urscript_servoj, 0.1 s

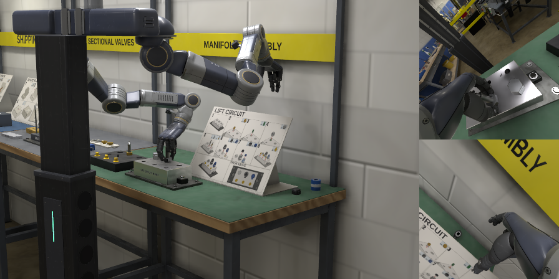R joints 49 73 -53 82 49 -87 21, 604 -331 351, 0 0 -100, 100 -9 0, 96, tips 15 -12 123, 24 105 124, 6 106 125, -10 40 66, -21 39 60. L joints -11 55 -55 42 63 -115 -144, 418 -1 86, 0 0 -100, 98 -20 0, 28, tips 17 -24 125, 24 -67 126, 6 -67 126, -10 -42 58, -22 -41 53. Torso joints 775. Base. Camera -1381 -1355 571, 83 53 -18, 54 -84 0
servoj([0.8554, 1.2717, -0.9296, 1.4257, 0.8579, -1.5193, 0.3666]) # right
rq_move(0) # right
set_thumb([0.015, -0.012, 0.123]) # right
set_index([0.024, 0.105, 0.124]) # right
set_middle([0.006, 0.106, 0.125]) # right
set_ring([-0.010, 0.040, 0.066]) # right
set_little([-0.021, 0.039, 0.060]) # right
servoj([-0.1858, 0.9551, -0.9524, 0.7378, 1.1001, -1.9995, -2.5109]) # left
rq_move(181) # left
set_thumb([0.017, -0.024, 0.125]) # left
set_index([0.024, -0.067, 0.126]) # left
set_middle([0.006, -0.067, 0.126]) # left
set_ring([-0.010, -0.042, 0.058]) # left
set_little([-0.022, -0.041, 0.053]) # left
set_torso([0.775])
set_base([0.000, 0.000, 0.0000])

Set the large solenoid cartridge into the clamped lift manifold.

servoj([0.8548, 1.2714, -0.9299, 1.4247, 0.8575, -1.5186, 0.3664]) # right
set_little([-0.022, 0.039, 0.060]) # right
servoj([-0.1108, 0.9161, -0.9228, 0.8030, 1.1570, -1.9422, -2.2993]) # left
rq_move(165) # left
set_thumb([0.016, -0.021, 0.125]) # left
set_index([0.024, -0.071, 0.126]) # left
set_middle([0.006, -0.071, 0.126]) # left
set_ring([-0.010, -0.042, 0.057]) # left
set_little([-0.021, -0.041, 0.053]) # left
set_base([0.000, 0.000, 0.0001])
